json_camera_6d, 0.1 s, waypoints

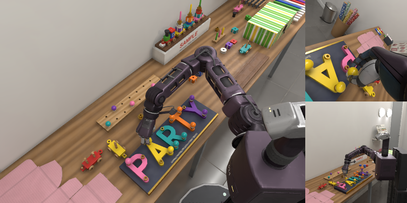R -17 160 968, 0 60 80, -43 72 -54, 18, tips 13 22 105, 20 52 105, 5 53 105, -8 35 48, -18 35 43. Base. Camera 994, -1 -61 -79
{"arm": {"position": [-0.017, 0.160, 0.968], "rotation": [0.903, 0.341, -0.261, -0.429, 0.723, -0.541], "gripper": 0.018, "thumb": [0.013, 0.022, 0.105], "index": [0.020, 0.052, 0.105], "middle": [0.005, 0.053, 0.105], "ring": [-0.008, 0.035, 0.048], "little": [-0.018, 0.035, 0.043]}, "base": [0.000, 0.000, 0.000]}

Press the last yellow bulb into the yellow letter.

{"arm": {"position": [0.031, 0.211, 0.943], "rotation": [0.973, 0.182, -0.142, -0.230, 0.771, -0.594], "gripper": 0.004, "thumb": [0.014, 0.037, 0.100], "index": [0.019, 0.045, 0.103], "middle": [0.004, 0.045, 0.102], "ring": [-0.009, 0.035, 0.048], "little": [-0.018, 0.034, 0.044]}, "base": [0.000, 0.000, 0.000]}
